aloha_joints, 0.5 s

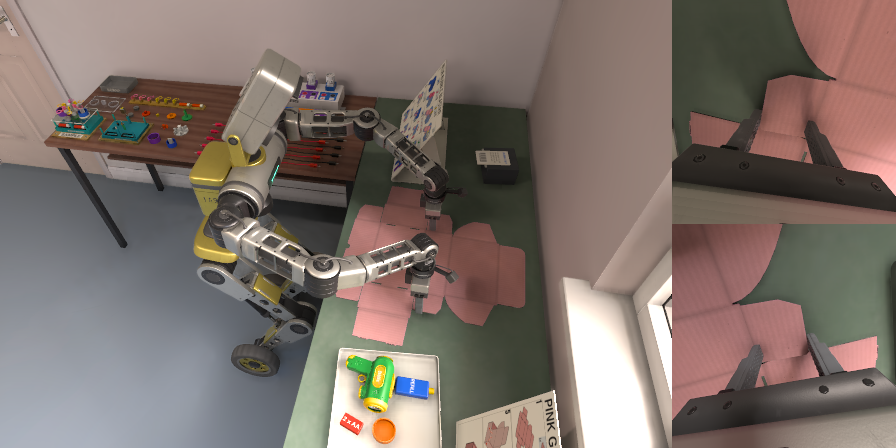R joints 89 25 -99 64 84 -84 44, 573 -198 781, 6 -15 -99, -7 -99 14, 62. L joints 92 12 -107 52 93 -79 37, 593 129 781, 8 13 -99, -6 -99 -14, 61. Torso joints 287. Base. Camera 529 -945 1942, -17 64 -75, 98 20 -5
[1.601, 0.203, -1.873, 0.910, 1.624, -1.381, 0.647, 0.55, 1.550, 0.438, -1.732, 1.121, 1.474, -1.459, 0.763, 0.56, 0.287, 0.000, 0.000, 0.000]

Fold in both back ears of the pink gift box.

[1.644, 0.220, -1.788, 0.930, 1.681, -1.416, 0.637, 0.54, 1.587, 0.446, -1.650, 1.138, 1.542, -1.484, 0.754, 0.55, 0.287, 0.000, 0.000, 0.000]
